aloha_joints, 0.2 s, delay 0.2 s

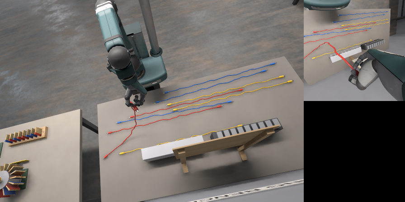R joints -6 -15 103 69 -111, 451 3 1353, 56 -51 -66, -12 74 -67, 0, tips 18 38 107, 20 54 108, 7 45 63. Torso joints 703. Base. Camera 778 141 2004, -46 -7 -89, 20 96 -18
[-0.103, -0.260, 1.803, 1.209, -1.941, 0.00, 0.018, 0.038, 0.107, 0.020, 0.054, 0.108, 0.007, 0.045, 0.063, 0.703, 0.000, 0.000, 0.000]

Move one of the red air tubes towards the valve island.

[-0.321, -0.259, 1.974, 1.044, -1.990, 0.00, 0.019, 0.047, 0.102, 0.021, 0.047, 0.104, 0.007, 0.045, 0.062, 0.703, 0.000, 0.000, 0.000]
